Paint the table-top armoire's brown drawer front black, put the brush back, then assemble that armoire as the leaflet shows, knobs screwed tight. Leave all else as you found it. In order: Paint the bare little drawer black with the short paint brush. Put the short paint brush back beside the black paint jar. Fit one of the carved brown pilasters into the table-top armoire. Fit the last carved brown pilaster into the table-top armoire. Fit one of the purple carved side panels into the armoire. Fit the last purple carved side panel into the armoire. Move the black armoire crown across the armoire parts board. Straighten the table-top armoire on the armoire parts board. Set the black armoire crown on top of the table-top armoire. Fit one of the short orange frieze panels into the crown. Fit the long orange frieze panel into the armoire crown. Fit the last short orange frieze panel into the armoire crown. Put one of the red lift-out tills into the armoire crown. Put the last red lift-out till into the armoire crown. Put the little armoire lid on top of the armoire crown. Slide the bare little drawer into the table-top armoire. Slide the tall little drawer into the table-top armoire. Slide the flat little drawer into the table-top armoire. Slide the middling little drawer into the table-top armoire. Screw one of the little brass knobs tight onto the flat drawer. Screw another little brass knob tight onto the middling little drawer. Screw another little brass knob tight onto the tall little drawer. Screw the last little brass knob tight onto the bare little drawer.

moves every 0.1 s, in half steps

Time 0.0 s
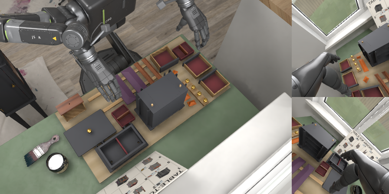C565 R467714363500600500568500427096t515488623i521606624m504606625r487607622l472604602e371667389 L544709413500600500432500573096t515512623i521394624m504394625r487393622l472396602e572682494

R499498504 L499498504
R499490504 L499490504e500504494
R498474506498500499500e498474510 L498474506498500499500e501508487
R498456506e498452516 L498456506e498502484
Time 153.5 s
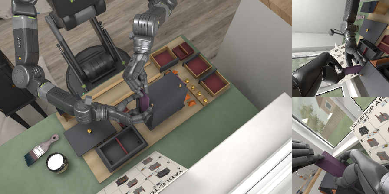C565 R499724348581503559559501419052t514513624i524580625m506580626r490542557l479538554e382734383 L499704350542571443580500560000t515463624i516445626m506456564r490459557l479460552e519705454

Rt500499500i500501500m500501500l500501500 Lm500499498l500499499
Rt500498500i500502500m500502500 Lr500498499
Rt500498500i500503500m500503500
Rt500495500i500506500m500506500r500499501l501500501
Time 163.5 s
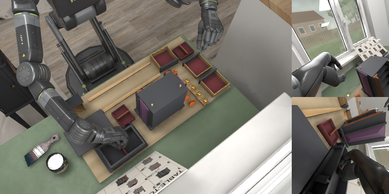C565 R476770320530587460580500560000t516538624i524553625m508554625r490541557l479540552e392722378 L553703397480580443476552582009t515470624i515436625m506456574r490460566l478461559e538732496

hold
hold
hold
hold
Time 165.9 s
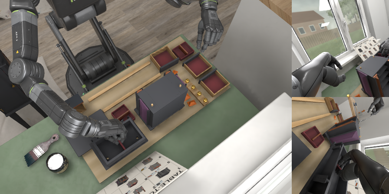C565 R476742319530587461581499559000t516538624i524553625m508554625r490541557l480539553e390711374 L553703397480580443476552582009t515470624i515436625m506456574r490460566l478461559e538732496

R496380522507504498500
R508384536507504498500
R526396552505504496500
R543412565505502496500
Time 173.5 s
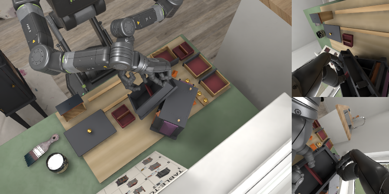C565 R517712363533587463580495560000t516541623i523549624m506543619r490542557l479538554e415698379 L498727370571542443570447549022t515472624i523435625m506435625r490460566l479461560e527714464

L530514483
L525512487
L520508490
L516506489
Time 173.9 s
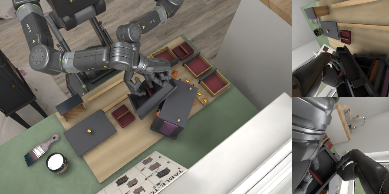C565 R517712363533587463580495560000t516541623i523549624m506543619r490542557l479538554e414698378 L503730367571541443569447549022t515472624i523435625m506435625r490460566l479461560e528715465

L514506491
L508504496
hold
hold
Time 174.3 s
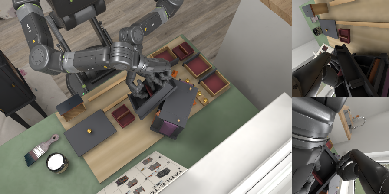C565 R517712363533587463580495560000t516541623i523549624m506543619r490542557l479538554e414698378 L505731365571541443570447549022t515472624i523435625m506435625r490460566l479461560e527715465

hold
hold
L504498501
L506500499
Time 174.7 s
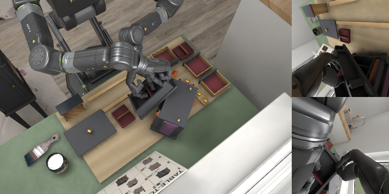C565 R517712363533587463580495560000t516541623i523549624m506543619r490542557l479538554e414698378 L505731365571541443570447549022t515472624i523435625m506435625r490460566l479461560e527715465

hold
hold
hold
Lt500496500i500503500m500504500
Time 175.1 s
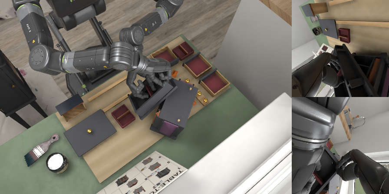C565 R517712363533587463580495560000t516541623i523549623m506543619r490542557l479538554e414698378 L505731365571541443570447549022t515472624i523435625m506435625r490460566l479461560e527715465

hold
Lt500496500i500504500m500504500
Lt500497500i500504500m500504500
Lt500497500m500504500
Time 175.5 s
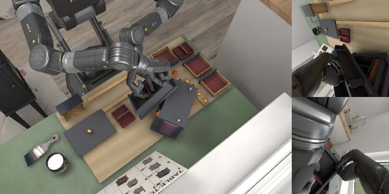C565 R517712363533587463580495560000t516541623i523549623m506543619r490542557l479538554e414698378 L505731365571541443570447549014t515468624i523439625m506439625r490460566l479461560e527715465

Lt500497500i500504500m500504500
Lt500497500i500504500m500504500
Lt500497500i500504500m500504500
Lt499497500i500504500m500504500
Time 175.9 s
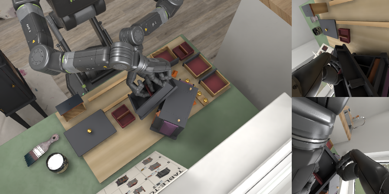C565 R517712363533587463580495560000t516541623i523549623m506543619r490542557l479538554e414698378 L505731365571541443570447549006t516464624i523443625m506444625r490460566l479461560e527715465

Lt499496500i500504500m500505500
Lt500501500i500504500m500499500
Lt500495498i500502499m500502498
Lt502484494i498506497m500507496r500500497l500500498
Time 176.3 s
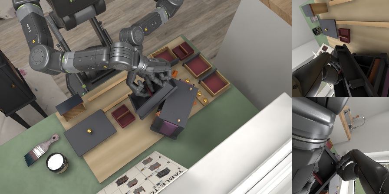C565 R517712363533587463580495560000t516541623i523549623m506543619r490542557l479538554e414698378 L505731365571541443570447549004t515464624i524446626m506445625r490460566l479461560e527715465

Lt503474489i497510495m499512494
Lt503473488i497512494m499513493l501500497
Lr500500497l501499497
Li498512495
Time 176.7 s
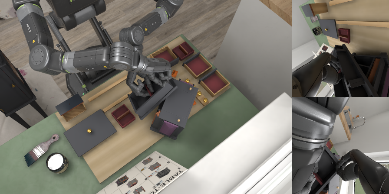C565 R517712363533587463580495560000t516541623i523549623m506543619r490542557l479538554e414698378 L505731365571541443570447549000t515461624i523446625m506446625r491460563l479461557e527715465

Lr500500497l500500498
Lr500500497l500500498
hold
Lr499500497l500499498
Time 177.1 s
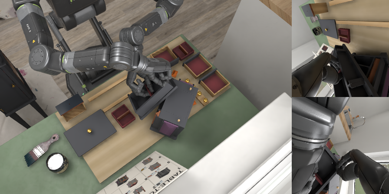C565 R517712363533587463580495560000t516541623i523549623m506543619r490542557l479538554e414698378 L505731365571541443570447549000t515461624i523446625m506446625r491460560l479460554e527715465

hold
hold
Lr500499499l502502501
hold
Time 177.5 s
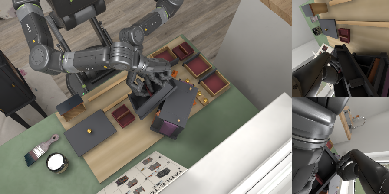C565 R517712363533587463580495560000t516541623i523549623m506543619r490542557l479538554e414698378 L505731365571541443570447549000t515461624i523446625m506446625r490460558l479460553e527715465

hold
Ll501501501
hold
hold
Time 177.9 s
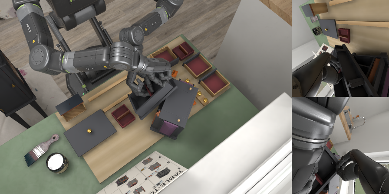C565 R517712363533587463580495560000t516541623i523549623m506543619r490542557l479538554e414698378 L505731365571541443570447549000t515461624i523446625m506446625r490459558l480462554e527715465

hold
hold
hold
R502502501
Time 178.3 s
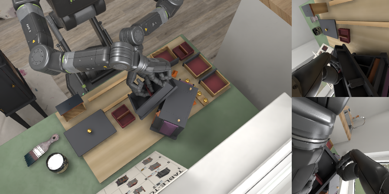C565 R517712363533587463580495560000t516541623i523549623m506543619r490542557l479538554e414698378 L505731365571541443570447549000t515461624i523446625m506446625r490459558l480462554e527715465

R497494500
R493484500
R488472496t500506498
R484460491
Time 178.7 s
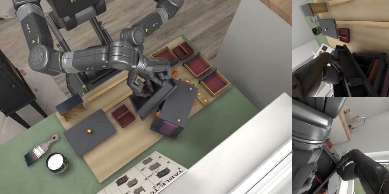C565 R517709363533587463580495560000t516542622i523550624m506543619r490542557l479538554e414696378 L506732365571541443570447548000t515461623i523446625m506446625r490459558l480462554e527715465

R481450486
R480448483
R483450480
R485454484 L495494504
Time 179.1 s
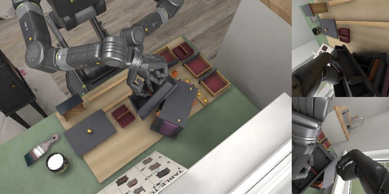C565 R513699359533587463580495560000t516542622i523550624m506543619r490542557l479538554e413691378 L505732365571541443570447549000t516461623i523445625m506446625r490459558l480462554e528715465

R488464489 L490490507
R492478494 L484486508
L487486508
L487488508
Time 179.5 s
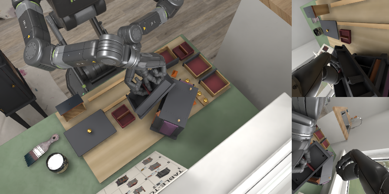C565 R511694357533587463580495560000t516542622i523550624m506543619r490542557l479538554e413688378 L503730366571541443570447549000t516461623i523445625m506446625r490459558l480462554e527714464

L488488506
hold
L498494503
hold
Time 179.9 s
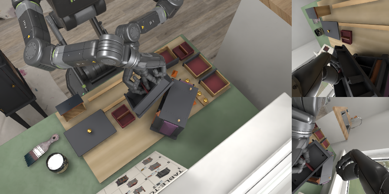C565 R511695357533587463580495560000t516542622i523550624m506543619r490542557l479538554e413688378 L502729366571541443570447549000t516461623i523445625m506446625r490459558l480462554e527714464

hold
hold
hold
hold
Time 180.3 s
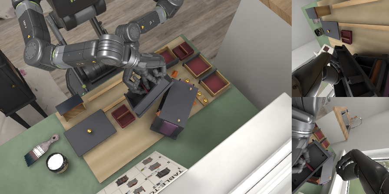C565 R511695357533587463580495560000t516542622i523550624m506543619r490542557l479538554e413688378 L502729366571541443570447549000t516461623i523445625m506446625r490459558l480462554e527714464

L496496502
hold
hold
hold
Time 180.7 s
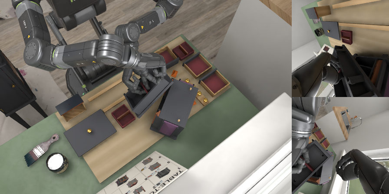C565 R511695357533587463580495560000t516542622i523550624m506543619r490542557l479538554e413688378 L501729366571541443570447549000t516461623i523445625m506446625r490459558l480462554e527714463

L489496512
L478496519
L470498523
L470500523500500503500
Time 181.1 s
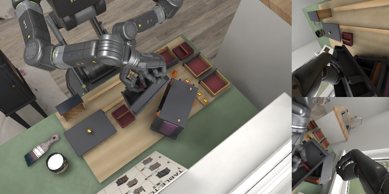C565 R511695357533587463580495560000t516542622i523550624m506543619r490542557l479538554e413688378 L498729369571541443570447549000t516461623i523445625m506446625r490459558l480462554e526715463

L467506527500500510500
L466512535501498518500
L471520541502498521500
L477522543500498523500
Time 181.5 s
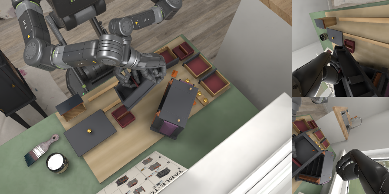C565 R511695357533587463580495560000t516542622i523550624m506543619r490542557l479538554e413688378 L491732375566549444575455549000t516461623i523445625m506446625r490459558l480462554e526719466

L483524545502498524500
L486526545502498524500
L489530544502496524500
L491530546500496523500
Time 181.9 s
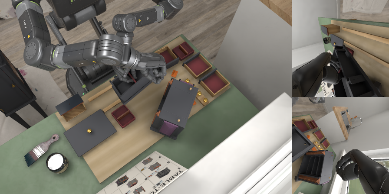C565 R511695357533587463580495560000t516542622i523550624m506543619r490542557l479538554e413688378 L488739384558561445581468550000t516461623i523445625m506446625r490459558l480462554e529726473

L492532547500498523500
L495532544502498524500
L494534541502496524500
L497534538503496522500
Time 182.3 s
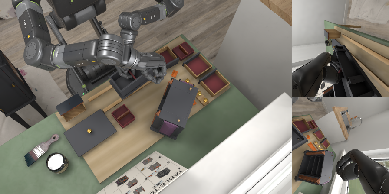C565 R511695357533587463580495560000t516542622i523550624m506543619r490542557l479538554e413688378 L486747393547571447584482551000t516461623i523445625m506446625r490459558l480462554e531734483

L499536534503498522500
L500538530503498522500
L500542523502496524500
L502544514502496521500
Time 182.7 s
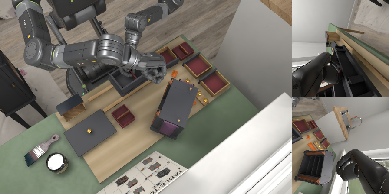C565 R511695357533587463580495560000t516542622i523550624m506543619r490542557l479538554e413688378 L486755399536579450585495553000t516461623i523445625m506446625r490459558l480462554e532740494

L502542504502496517500
L502534497502498511500
L500518497
L500504500500500503500
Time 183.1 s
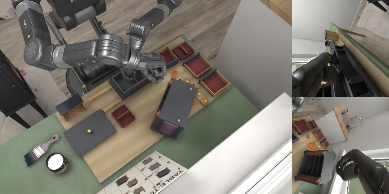C565 R511695357533587463580495560000t516542622i523550624m506543619r490542557l479538554e413688378 L486763399530582451584502554000t516461623i523445625m506446625r490459558l480462554e531743498

hold
hold
hold
Rt500503499i500499499m500499499
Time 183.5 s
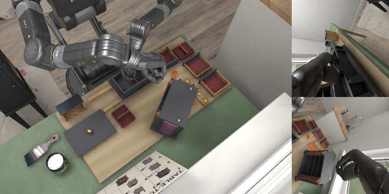C565 R511695357533587463580495560000t516542622i523550624m506543619r490542557l479538554e413688378 L486763399529583452584502554000t516461623i523445625m506446625r490459558l480462554e531743498

Rt499488503i503520503m501507502r500498505l500500501
Rt499458503i503550500m505541507r499502530l501497514
Rt501432492i499570488m502569500r496536555l498515543
Rt499436483i499559482m501574488r494579546l493559547
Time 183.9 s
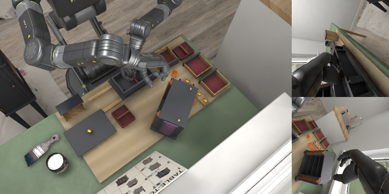C565 R511695357533587463580495560066t516506626i526595625m510579626r489542587l480534571e413688378 L486763399529583452584502554000t516461623i523445625m506446625r490459558l480462554e531743498

Rt499460483i496534483m496550483r497586519l488588515
Rt497482487i496512491m495523487r501559494l489573490
Rt499491493i497505496m496509494l497536479
Rt500496496r501507495l501510490
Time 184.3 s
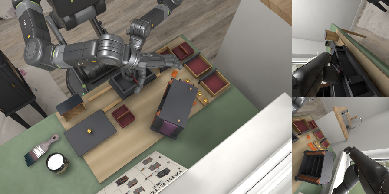C565 R511695357533587463580495560096t515465608i521628608m505629609r487628607l467621588e413688378 L486763399529583452584502554000t516461623i523445625m506446625r490459558l480462554e531743498

Rl502504495
R504506501503504500500t500504504i500494505m500495504r500495504l502498503
R516520502506512499500t500505504i500493505r500496504l501497504
R527532501514524498500t500505504i500493505m500495504
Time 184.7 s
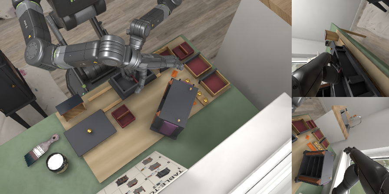C565 R513697357531588464582494557096t515466610i521625611m504626611r487626608l470622587e414689378 L486763399529583452584502554000t516461623i523445625m506446625r490459558l480462554e531743498

R533536500520536497500t500504503i500495503m500495504r500496504l501496504
R535536497525544497500
R537534498528548496500t500503502
R537534498531550499500t500503502
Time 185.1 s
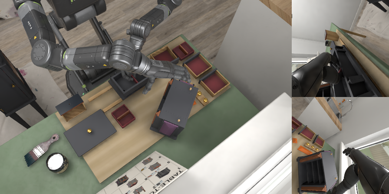C565 R520705356523593472595485528096t515470613i521621614m504622615r487623612l471618591e418692380 L486763399529583452584502554000t516461623i523445625m506446625r490459558l480462554e531743498

R536532495530550500500t500501500e534498518
R538530493530550503500t500499499e539490525
R538528493530548503500t500501500m500499500
R536528495530544503500t501506504i500497502m500497502
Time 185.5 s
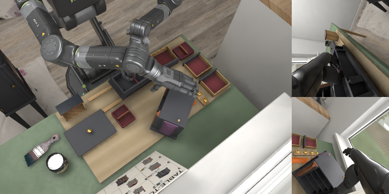C565 R528712355514598487598484490096t515471613i521621614m504621615r487622612l471618591e427691385 L486763399529583452584502554000t516461623i523445625m506446625r490459558l480462554e531743498

R532526494528540503500t501500500i500501499m499500500
R524522495520532503500t500503501i500499500m500499500
R515520496513522502500t500507503i500497501m500498500
R507514498506512502500t500510505i499495503m500497501
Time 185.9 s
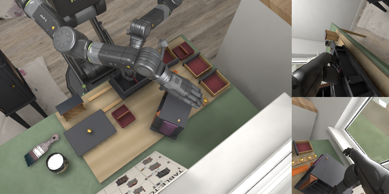C565 R534718354510599501593491464096t515476615i521619614m504620616r487622612l471618591e436689392 L486763399529583452584502554000t516461623i523445625m506446625r490459558l480462554e531743498

Rt500510505i499495503m500497501
R497498500500500500500t500507503m500498501
Rt500490495i500505498m500504499
hold
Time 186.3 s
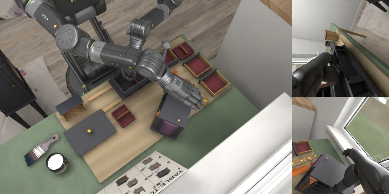C565 R534719354510600502592492463096t515484620i520615617m504617617r487622612l471618591e437688393 L486763399529583452584502554000t516461623i523445625m506446625r490459558l480462554e531743498

Rt500488494
hold
hold
hold
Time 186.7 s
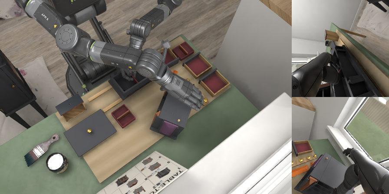C565 R534719354510600502592492463096t515473614i521620615m504621616r487622612l471618591e437688393 L486763399529583452584502554000t516461623i523445625m506446625r490459558l480462554e531743498

hold
R494498501
hold
hold
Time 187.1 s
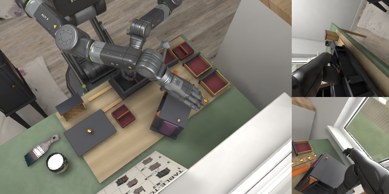C565 R534719354510600502593491463096t515473614i521620615m504621616r487622612l471618591e437689393 L486763399529583452584502554000t516461623i523445625m506446625r490459558l480462554e531743498

R496496502
hold
hold
R494518501e490506493
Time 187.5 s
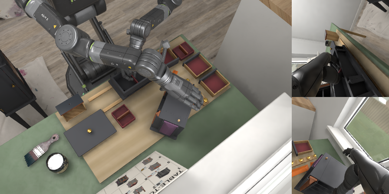C565 R534719354510600502593492463096t515473614i521620615m504621616r487622612l471618591e437689393 L486763399529583452584502554000t516461623i523445625m506446625r490459558l480462554e531743498

R492538501501500498500e482514484
R491544498
R494538501
R496534502
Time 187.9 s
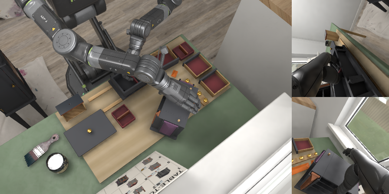C565 R533727354510599502592491463096t515473614i521620615m504621616r487622612l471618591e434692390 L486763399529583452584502554000t516461623i523445625m506446625r490459558l480462554e531743498

R498528503
R499514502
hold
hold
